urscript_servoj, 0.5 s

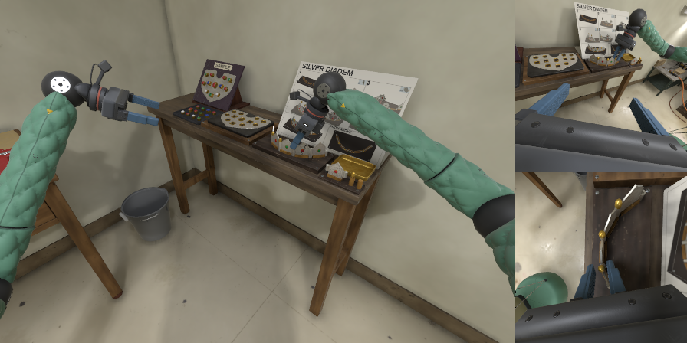R joints 70 32 -56 95 -101 91 -12, 864 -76 67, 15 36 -92, 92 -39 0, 22. L joints 40 44 -5 104 -79 81 -36, 790 348 194, 34 -85 -39, -93 -35 -4, 110. Torso joints 493. Camera 151 8 449, 82 5 -58, 6 -100 0
servoj([1.2224, 0.5639, -0.9810, 1.6522, -1.7691, 1.5827, -0.2153]) # right
rq_move(204) # right
servoj([0.6974, 0.7663, -0.0925, 1.8146, -1.3817, 1.4178, -0.6259]) # left
rq_move(0) # left
set_torso([0.493])

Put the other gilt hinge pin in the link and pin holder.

servoj([1.2378, 0.5611, -0.9768, 1.6495, -1.7586, 1.5962, -0.2110]) # right
rq_move(237) # right
